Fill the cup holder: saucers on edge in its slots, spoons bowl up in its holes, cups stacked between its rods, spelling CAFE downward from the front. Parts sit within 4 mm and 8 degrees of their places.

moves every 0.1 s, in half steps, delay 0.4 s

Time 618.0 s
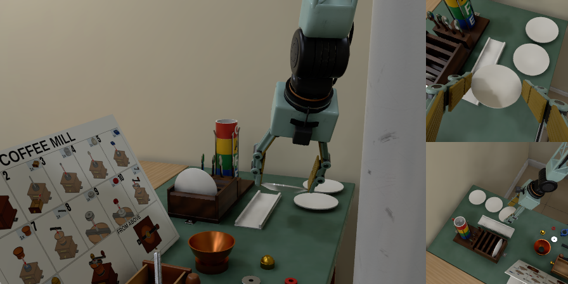C514 R539582506493589546598514488106e555405409

R452478521465510510500
R450482521465510512500
R448484523465508512500
R444488526463506512500
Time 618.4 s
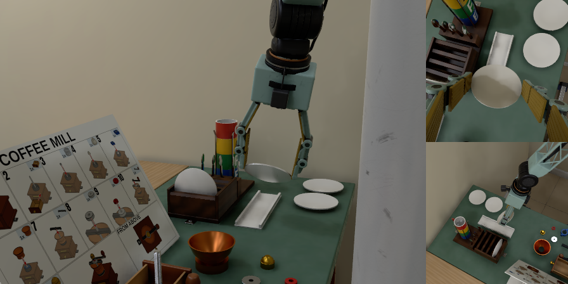C514 R530574510490597523596515475106e553407411

R441494528463506510500
R437498529463504508500
R433502531463502508500
R435506529467500507500
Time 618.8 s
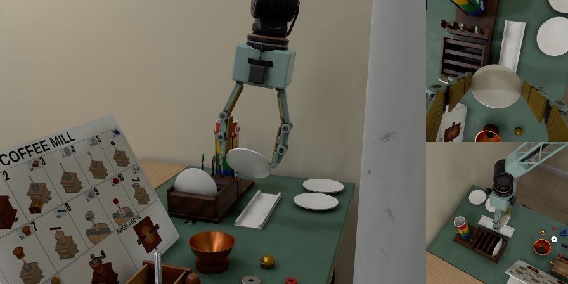C514 R519570514485599498593513466106e550418421

R439508528471498507500
R444510524473498507500
R452518523474498505500
R460530518476498502500
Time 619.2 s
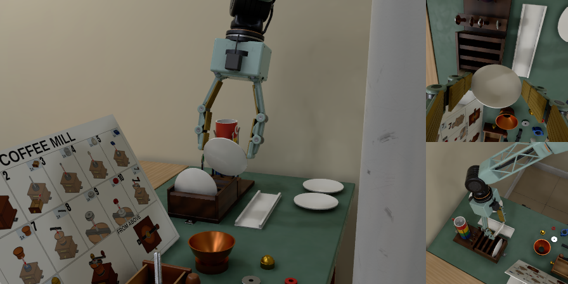C514 R505568520482595473592506461106e544440437

R473534511480498502500
R488530503488500503500
R500522500494500503500
R504512500498502502500
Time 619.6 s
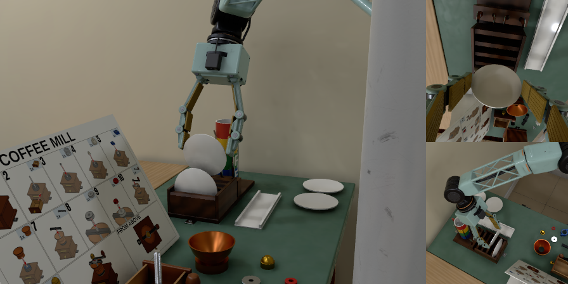C514 R495569525482589457593501463106e538465450

hold
hold
hold
hold
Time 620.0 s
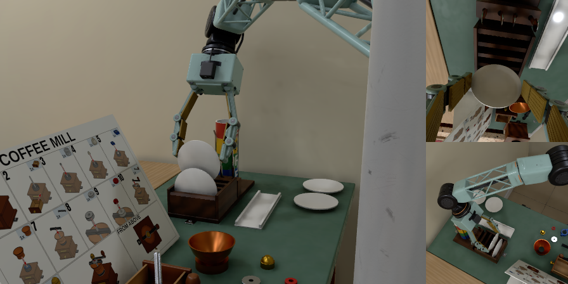C514 R493573525481586452593500463106e537475454

R500516500500498500500
R502530502
R505544510
R508544517502500498500
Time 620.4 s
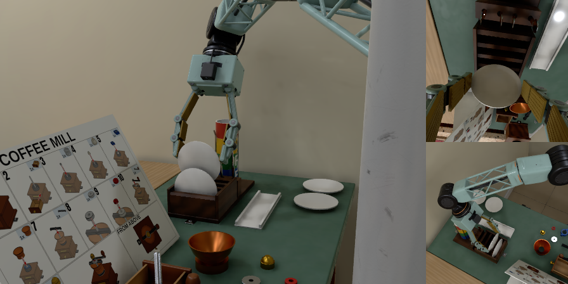C514 R493574525481586452593500463106e537475454

R503538514514500495500
R500526504525500489500
R500514496535500486500
R500510498539500486500
